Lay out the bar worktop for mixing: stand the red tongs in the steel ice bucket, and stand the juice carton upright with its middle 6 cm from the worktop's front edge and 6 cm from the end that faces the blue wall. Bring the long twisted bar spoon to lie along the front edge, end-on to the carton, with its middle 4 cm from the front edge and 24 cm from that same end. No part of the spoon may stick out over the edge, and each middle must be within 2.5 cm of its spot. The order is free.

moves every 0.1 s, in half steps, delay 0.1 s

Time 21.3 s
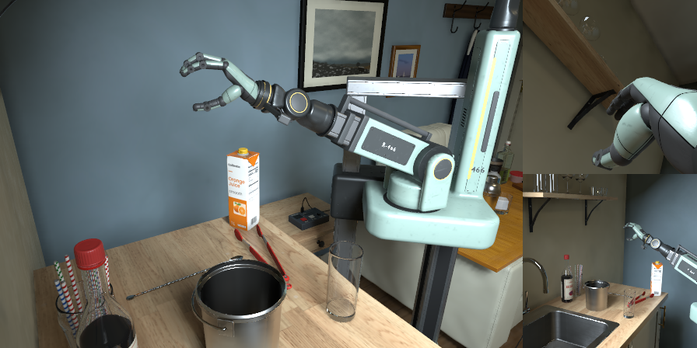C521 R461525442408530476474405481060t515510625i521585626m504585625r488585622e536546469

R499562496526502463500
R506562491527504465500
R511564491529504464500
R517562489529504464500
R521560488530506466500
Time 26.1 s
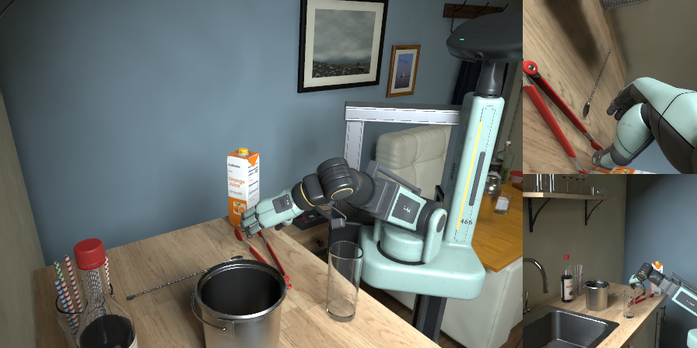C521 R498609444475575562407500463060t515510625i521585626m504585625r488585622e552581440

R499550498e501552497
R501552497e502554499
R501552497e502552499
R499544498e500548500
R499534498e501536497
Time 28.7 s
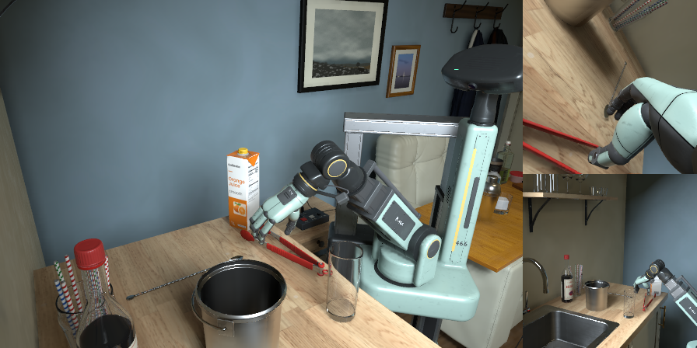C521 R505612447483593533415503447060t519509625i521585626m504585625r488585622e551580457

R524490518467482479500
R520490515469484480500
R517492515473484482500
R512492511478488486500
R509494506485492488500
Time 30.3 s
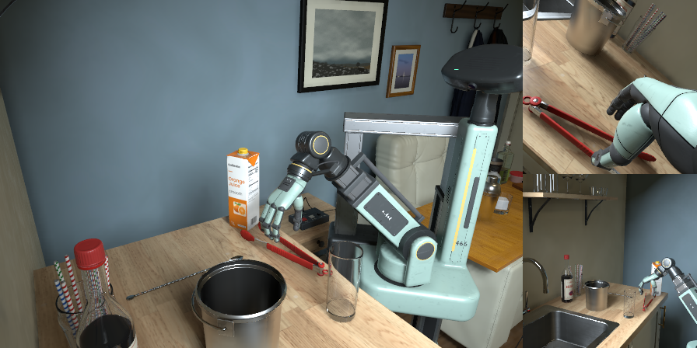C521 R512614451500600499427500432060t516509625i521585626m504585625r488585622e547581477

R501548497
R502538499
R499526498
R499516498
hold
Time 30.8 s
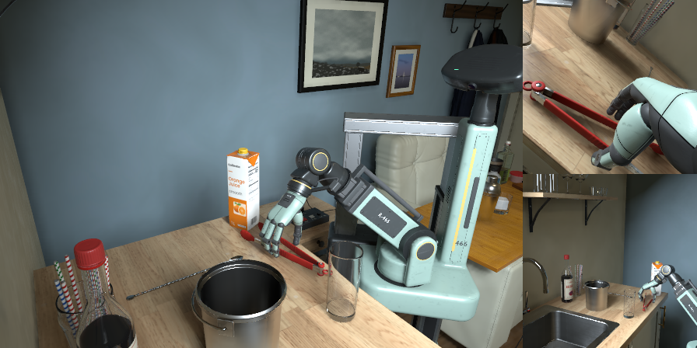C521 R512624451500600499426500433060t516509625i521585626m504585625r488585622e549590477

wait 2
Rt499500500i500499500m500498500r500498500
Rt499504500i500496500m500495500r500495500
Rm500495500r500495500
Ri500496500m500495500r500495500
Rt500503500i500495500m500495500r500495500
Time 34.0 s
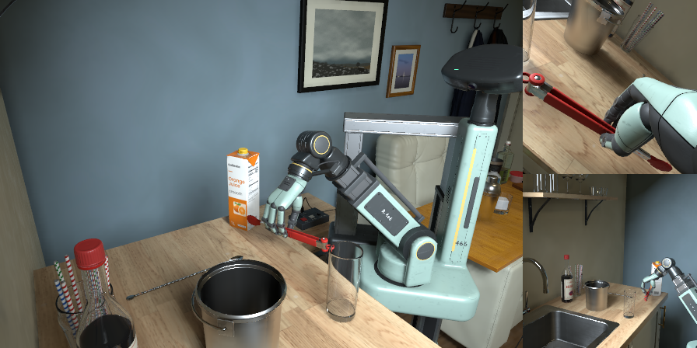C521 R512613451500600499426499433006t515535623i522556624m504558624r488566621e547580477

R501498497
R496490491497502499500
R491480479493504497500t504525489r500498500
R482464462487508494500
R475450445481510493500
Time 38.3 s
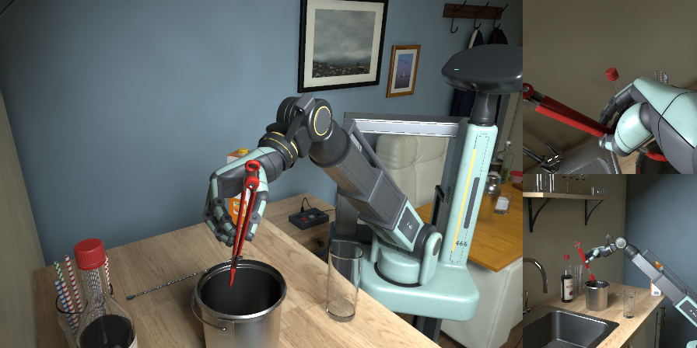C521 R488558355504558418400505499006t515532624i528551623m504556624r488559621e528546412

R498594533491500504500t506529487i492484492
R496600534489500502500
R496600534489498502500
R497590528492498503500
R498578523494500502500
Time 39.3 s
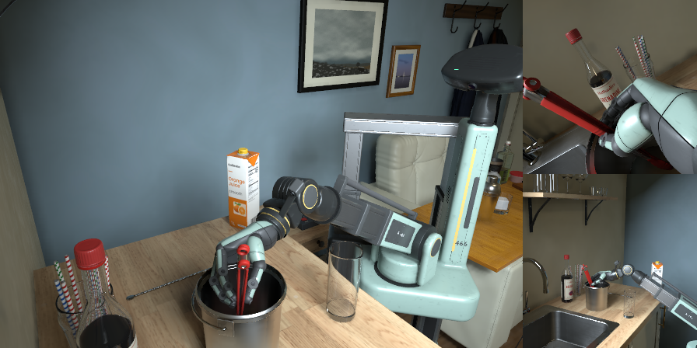C521 R487592365503548413400502497006t515533624i525554625m504556624r488558620e530583426

hold
hold
Rt505521493i498486494m501494498
Rt502508498i500495498m500499499r500501500
Rt500499500i501500500m500501500
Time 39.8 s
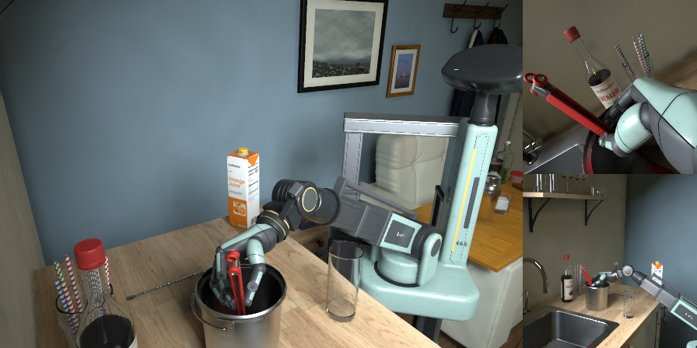C521 R487593365503548413400502497006t515533624i521555625m504555623r488555620e530583426

Ri501500500m500502500r500502501
Ri501500500m500501500r500502501
Rt501503499i500500499m500501500r500502500
Rt501502499i500501499m500502500r500504500
Rt501499499i500507499m500507500r500508500
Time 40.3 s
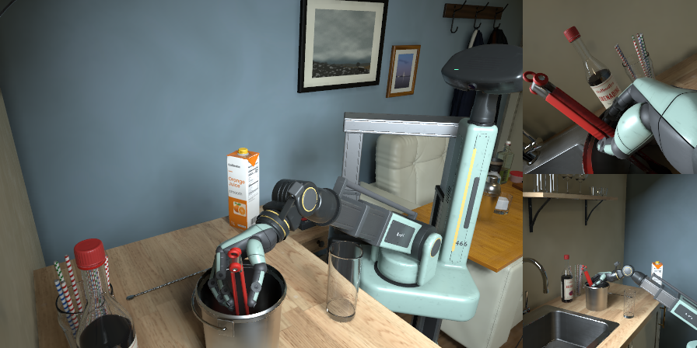C521 R487593365503548413400502497016t515527625i523558626m504559624r488559621e530583426

Rt501497499i500512499m500511500r500511500
Rt500494499i500515499m500513500r500512500
Rt499492499i499516499m500516499r500512501
R500500500t498491499i498515499m500516499r500510501
Rt499495500i498504500m500506500r500506501
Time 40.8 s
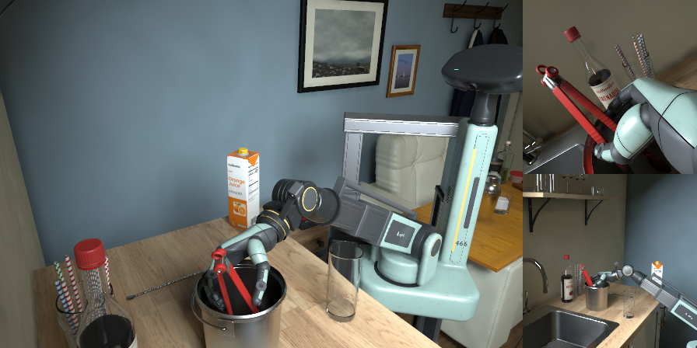C521 R487593365503548413400502497042t516518624i522576624m504575625r488574621e530583426

Rt500499501i499498501m500498501
R500498500t500502501i500495501
R501494509
R500488522
R499476542
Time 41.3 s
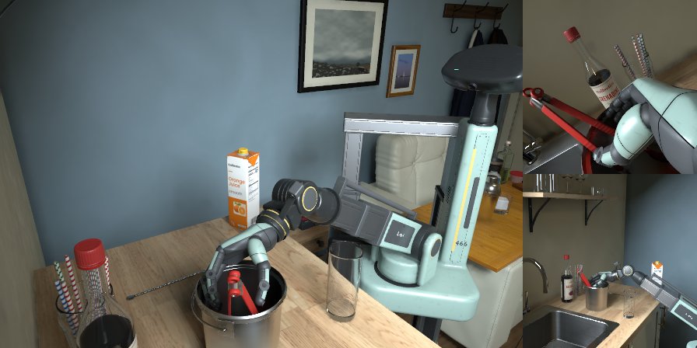C521 R487593366503548413400502497050t515514625i521579625m504579625r488580622e530583426

R496466558
R495460568
R495460568r499500500
R498468554
R500476539
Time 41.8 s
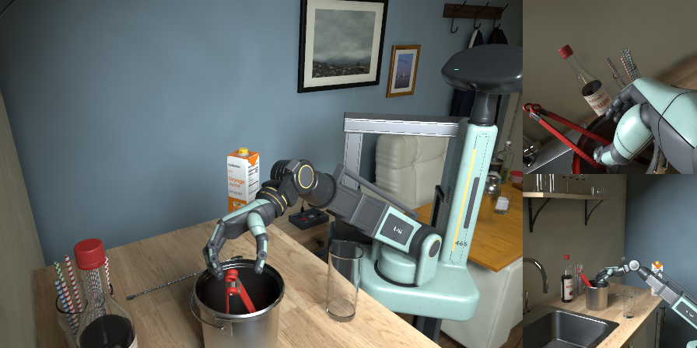C521 R486586378503548413400502497049t515515625i521579625m504579625r488580622e530578437

R499488520
hold
hold
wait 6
Rt500499500i500501501m500499500
Rt500494501i499508502m500490497r500494498
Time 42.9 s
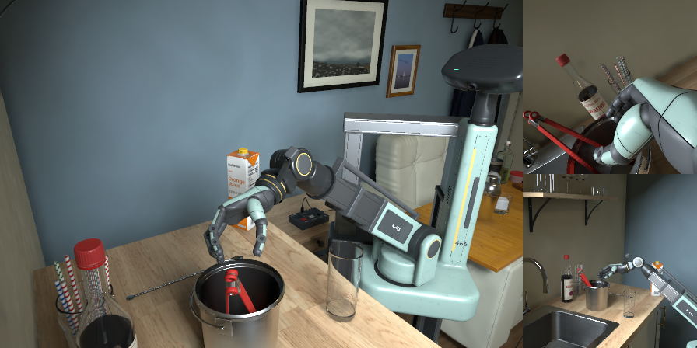C521 R486583384503548413400502497049t515515625i521579625m504579625r487580622e529575441

Rt500484501i497515501m501472479r501477488
Rt500478499i495522498m502467459r502465468
Rt500480497i495517497m502479460r503468455
Ri497511497m501492474r502484459
Rm500499489
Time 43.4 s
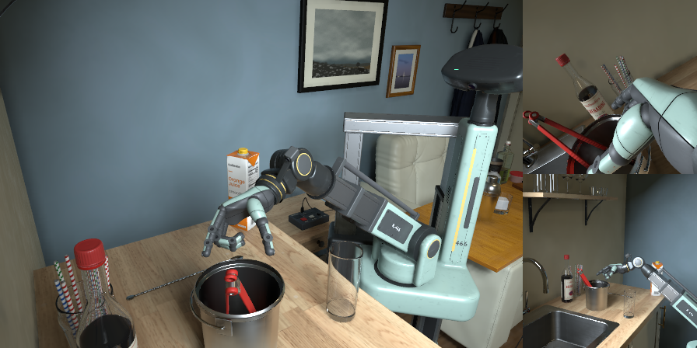C521 R486583384503548413400502497067t515492624i516603624m506545583r490541582e530575441

Rm500499494
Rr500501497
hold
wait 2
R498500501503502498500t500509502i500491502
R496502508507506496500t500512502i500488502
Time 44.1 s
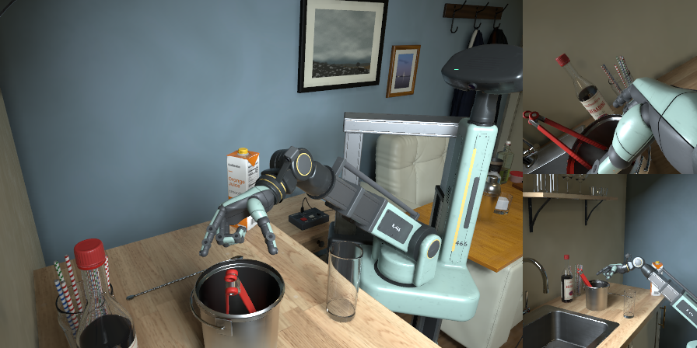C521 R486583384503548413400502497071t515488623i515606623m506543575r490540566e529575441

R489504517513512494500t500514501i500486501
R485508524518516491500t500511497i500488494
R481512532524520489500t500511490i500489489
R480514538527524487500t500511485i500490485
R476516543530528484500t501509486i501491488
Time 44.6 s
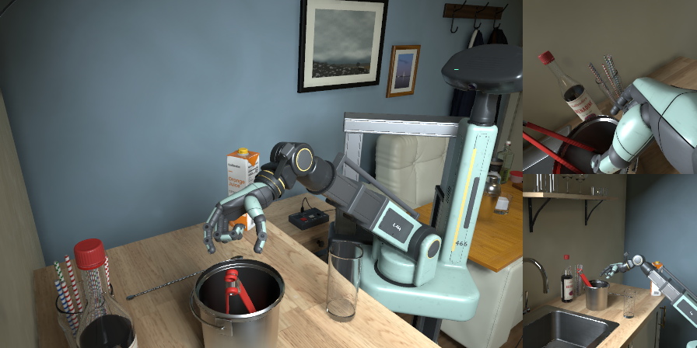C521 R484585388499557418401507507042t515507621i515585620m506543575r490540566e529571441

R473518547529528483500t501508491i501491493
R470522549529528483500t501508496i501491498
R468526553530528484500t501510498i501490499
R466530554530530484500t501511499i501495500
R465536555530530484500i501495500
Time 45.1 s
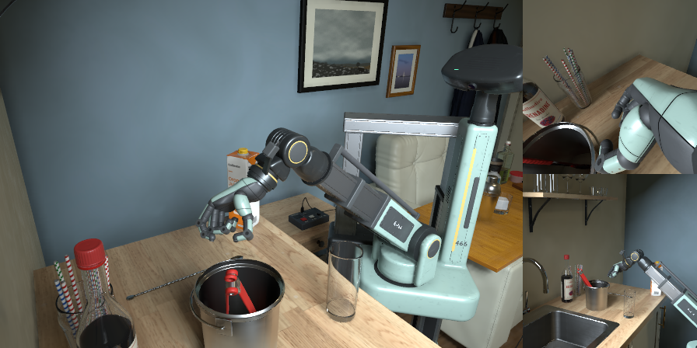C521 R477590400491575434406516531020t517521607i517570608m506543575r490540566e526565438

R462538554530530484500t499497500i500498499m500500499
R462540554530528484500t500500499i501491497m500500497r500500498
R462542552530528484500t500497500i500498500m501500500r500499500
R463544549530528484500t501503500m500500501
R467544544532528486500i500500501r500500501
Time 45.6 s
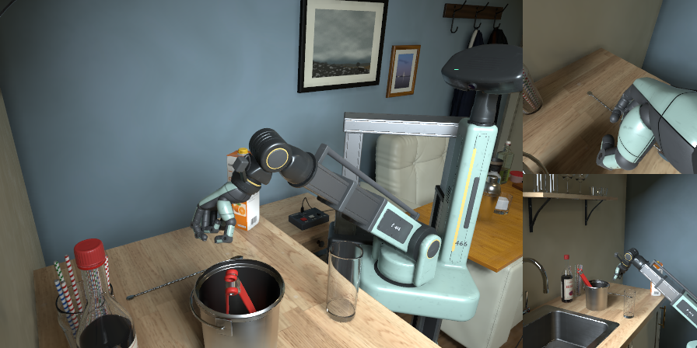C521 R469599414488589456418517555011t517526606i518562606m506543572r490540565e517566435

R467544541532528486500t501507498i501493497m500500498r500501498
R470542534532526486500t500501500i500501500m500501500r500501500
R471542532530526484500t500501501m500500501
R473542528530524484500t500499501
R475546527530524487500m500500501
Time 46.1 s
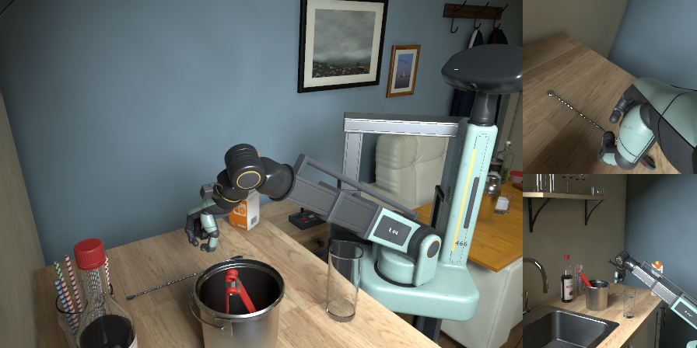C521 R462610424492598480434510574008t517530606i518563607m506544574r490541566e505571428

R478546522527520489500
R484544516521516491500
R491536508513510494500
R495528503
hold
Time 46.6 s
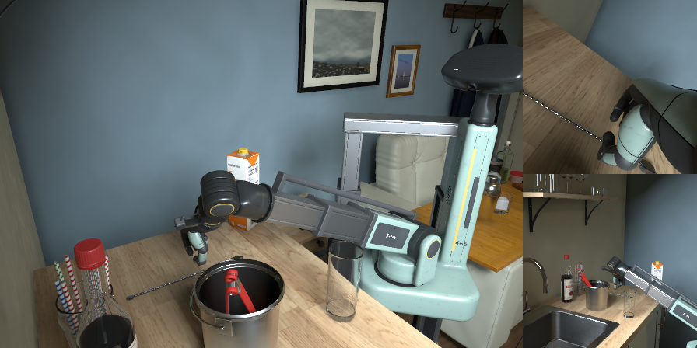C521 R457620430499600499446501584009t518530606i518564607m506543575r490541566e495580421

R499506498502500499500
hold
hold
R502498499
hold
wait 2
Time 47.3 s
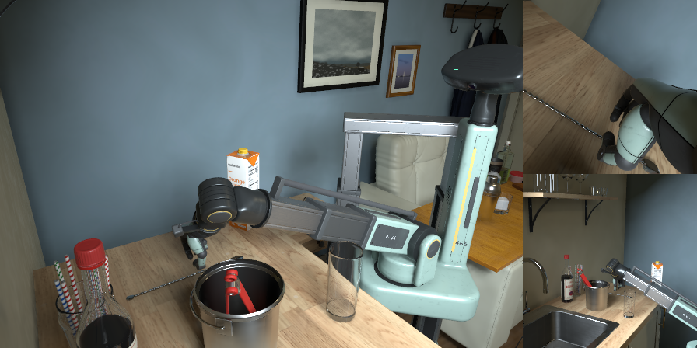C521 R457622430500600500446500584009t518530606i518564607m506543575r490541566e494581421

R502498499
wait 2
R500504500
R500510500
R502522499
R502528499
R502534499
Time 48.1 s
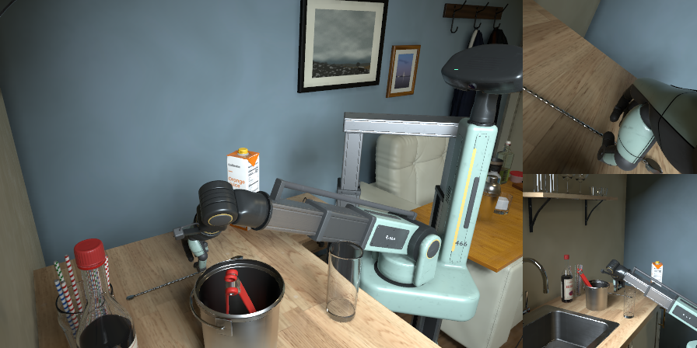C521 R457625430500600500446500584009t518530606i518564607m506543575r490541566e495583421

R502532499
R502526499
R501520497
R499514498
R499508498
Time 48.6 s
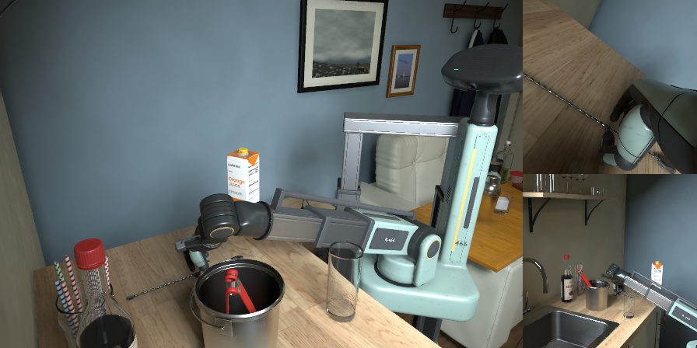C521 R458631430500600500446500584009t518530606i518564607m506543575r490541566e495589421

R500504500
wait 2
Rt500503500i500498501
Rt500505500i500496501
hold
Ri500496501
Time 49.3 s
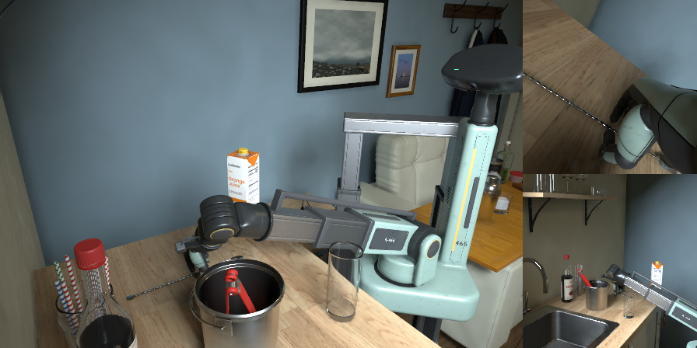C521 R457631430500600500446500584004t518533606i518562607m506543574r490541566e495590421

Ri500496501
hold
Rt500502501i501496501
Ri501496501
Rt500503500i500496500
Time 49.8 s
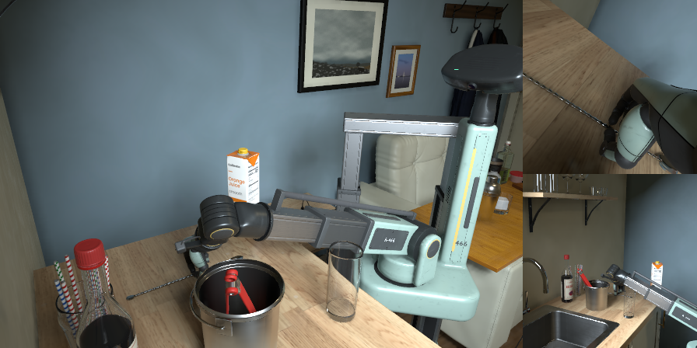C521 R457631430500600500446499584000t518536606i519558607m506543575r490541566e495590421

Ri500496501
R501504497t500502500i500496501
Rt500502500i500496501
Rt500500499i500500499
Rt500502498i500498499m500500498r500500499
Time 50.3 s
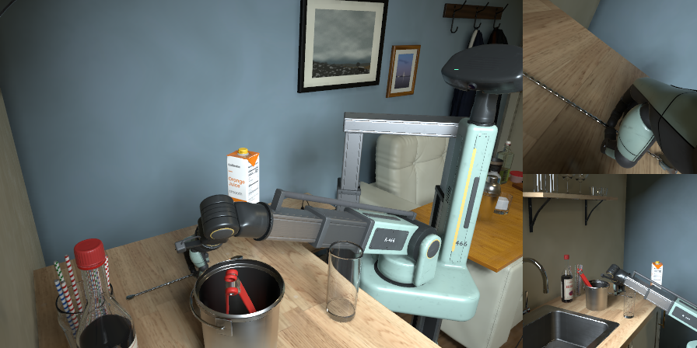C521 R457631430500600500446500584000t518538607i519553608m506543574r490541566e495590421

Rt500503498m500500497r500500497
Rm500500497
R501502497i500497499m500500497r500500497
R501500497m500500497r500500497
R501494497m500500497
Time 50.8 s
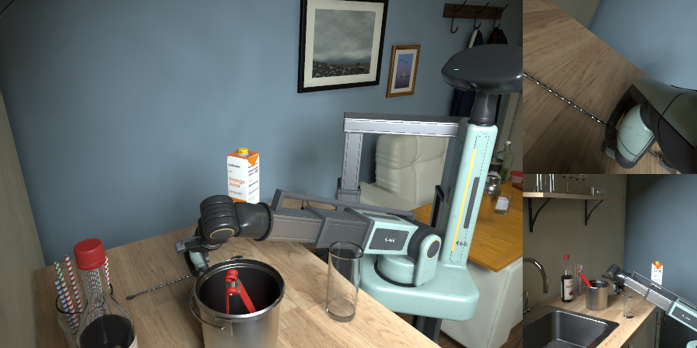C521 R457631430500600500446500584000t517539606i519554607m506544571r490541562e495590421

R501486497m500500497r500500497
R501474497m500500497
R502464499
R500462500t501503499m500500497r500501498
R500468500
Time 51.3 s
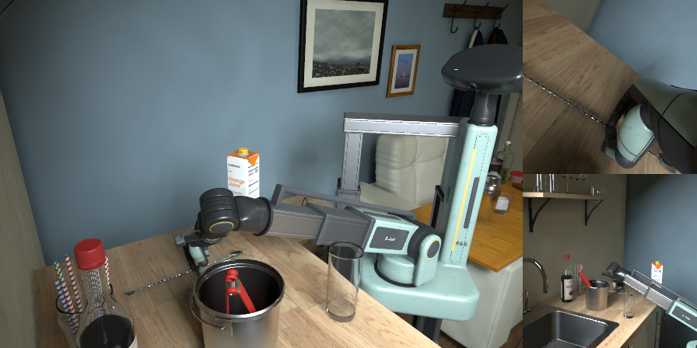C521 R458627430500600500446500584000t517539606i519553607m507544566r490541559e495586421

R500478500
hold
hold
R501498497
hold
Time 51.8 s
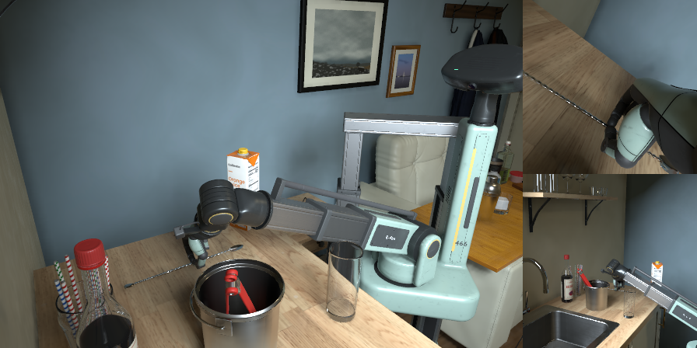C521 R458623430500600500446500584000t518539606i519554607m507544564r490542558e495582421

hold
R504498502500496500500
R509498506500490500500
R518498509499482498500
R526498514499474498500
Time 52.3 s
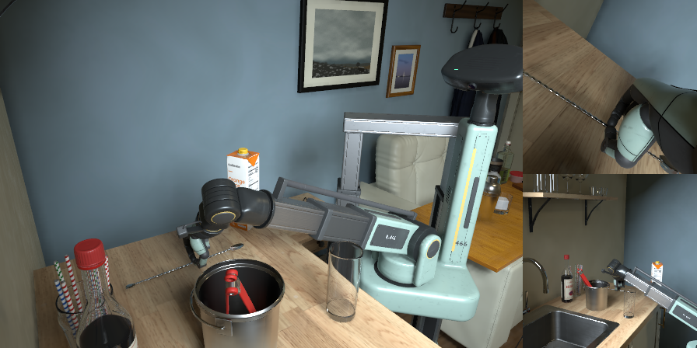C521 R459623431500600500443500582000t518539606i519554607m507544564r490542558e496582422

R535498520499466496500i501496498m500501500r500501500
R543498524499460496500
R547498527499458496500
R551498529498458497500
R552498530498458497500
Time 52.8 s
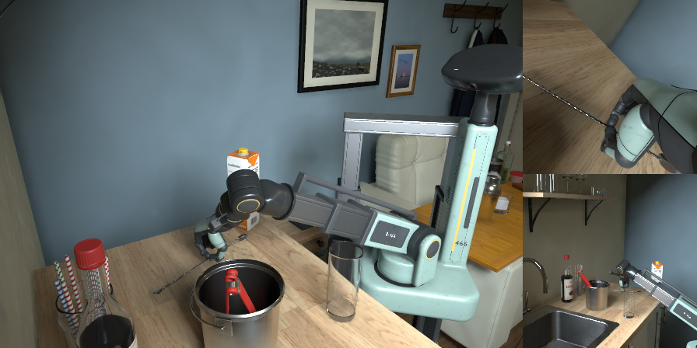C521 R467623436503600500422503563000t518539606i519553608m507545564r490543557e507583431

R554500531499456496500
R556500533499456496500
R558500533499458496500
R559500535499458496500
R561500534499458496500
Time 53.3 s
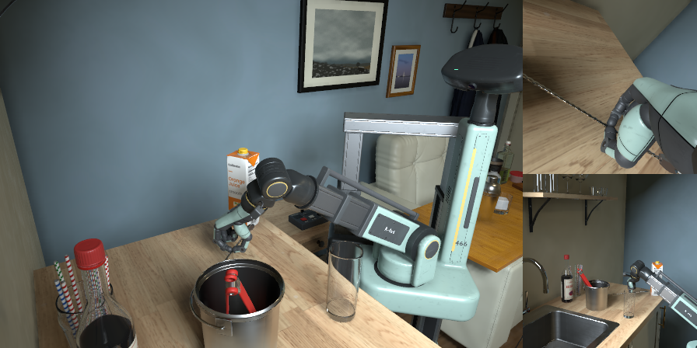C521 R480623443506600501406506533000t518539606i519553608m507545564r490543557e522583446

R561500536499456496500
R559500535499456496500
R558500533499458496500
R556502530499458496500
R553502529499458496500
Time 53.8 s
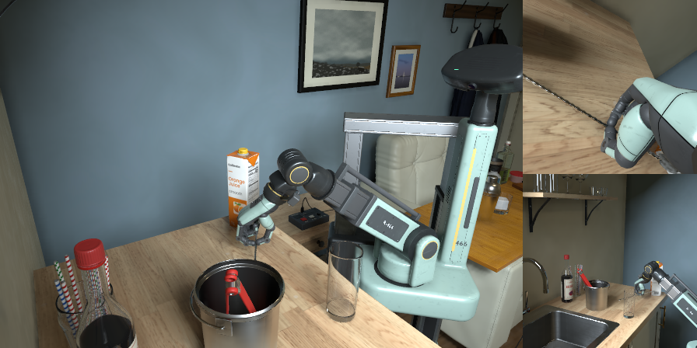C521 R494623451509600503400509500000t518539606i519553608m507545564r490543557e535585460

R549502527499456496500
R548500525499456496500
R544502523498458494500
R542504523498460494500
R538506520499462496500
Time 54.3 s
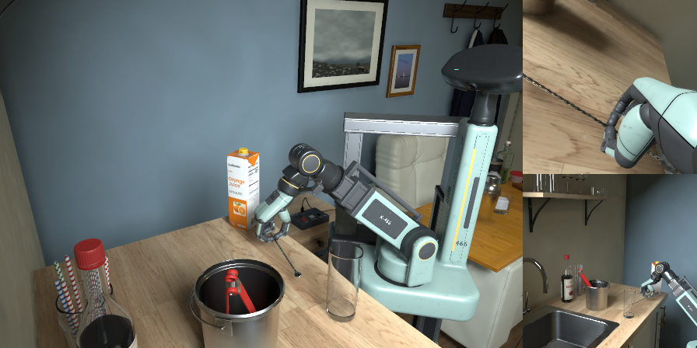C521 R505624458511599505407512466000t518539606i519553608m507545564r490543557e543586472

R532512515499466496500
R524520510501474497500
R514526507501484497500
R509528503499490498500
R503520501
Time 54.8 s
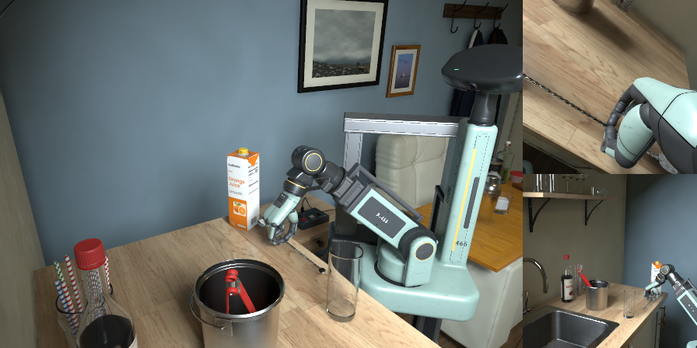C521 R511628461512599508416514447000t518539606i519553608m507545564r490543557e546589479

R500512500
R499506498
hold
hold
hold
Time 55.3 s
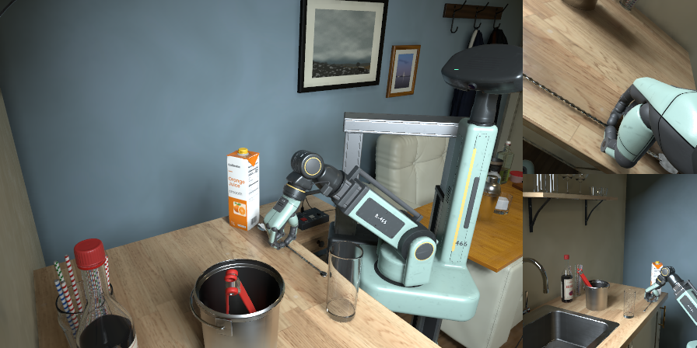C521 R512631461512599507417514446000t518539606i519553608m507545564r490543557e546592479

hold
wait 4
R499500498t500501500i500498499
R499502498t501500500i500499500
Rt500499500i500501500
R499500498
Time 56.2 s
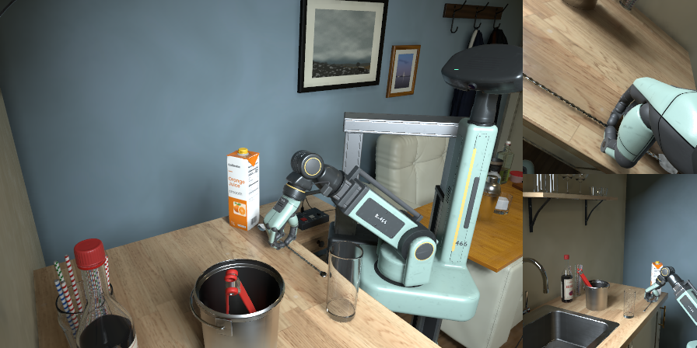C521 R512631461512599507417514446000t518538606i519553608m507545564r490543557e546592479

Rt500499500i500502500
Rt500498500i500502500
Rt500495500i500506500
Rt500491501i499510500m500499505r500499504
R501496497t499489500i498513500m500499507r500499505
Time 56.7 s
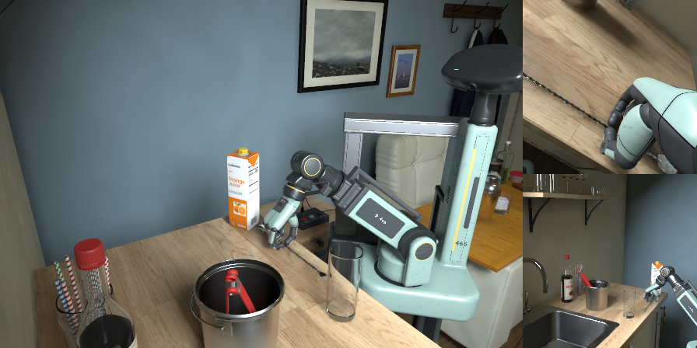C521 R511631461512599507417514446000t518536606i519556607m507545564r490543557e546592479

R501490497t499489500i498516500m500499507r500499505
R499480498t498489501i497516500m500500505r500499505
R499468498t498488502
R499448498t498488507i498508505
R499432498t498488511i499507510m500500501
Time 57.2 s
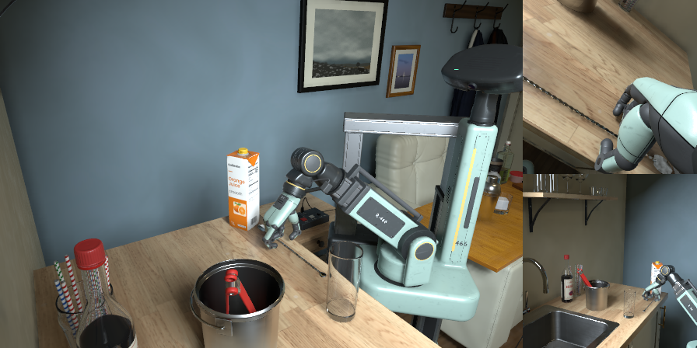C521 R511628461512599507417514446027t516519607i516578607m507543573r490541565e545589479

R499420498t499494508i500503508
R499418498t500497504i500503506
R501430497t499500500i500501502
R502450499t501500500
R502474499
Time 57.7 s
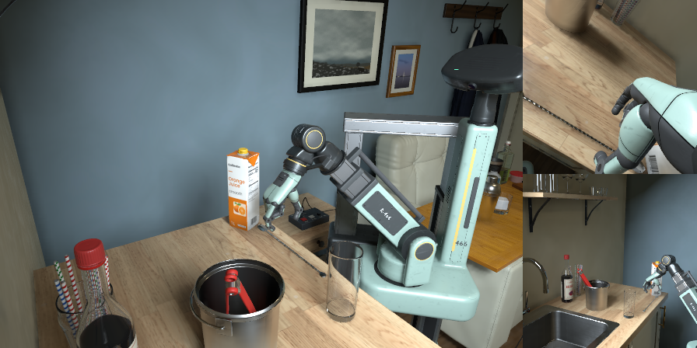C521 R511611461511599507417513446041t515508617i515585618m507543574r490541566e544575479

hold
R499498498
hold
Rt499500500
hold
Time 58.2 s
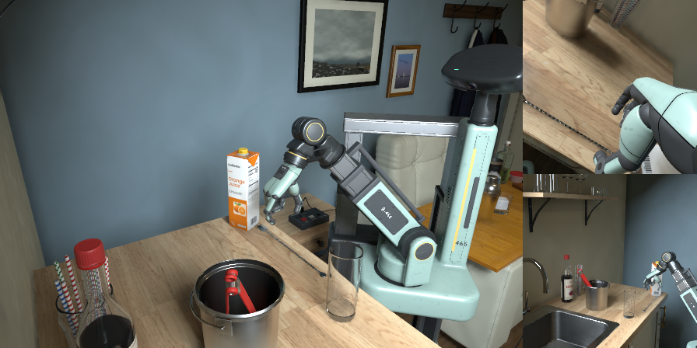C521 R512608461512599507417514446041t516508617i515585618m507543574r490541566e543572479

hold
hold
hold
hold
hold
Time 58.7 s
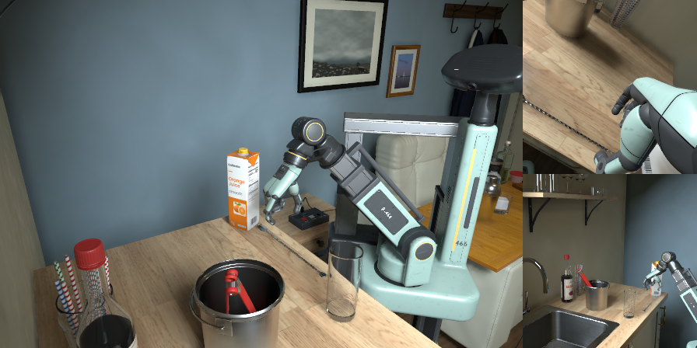C521 R512608461512599507417514446041t515508617i515585618m507543574r490541566e543572479

done
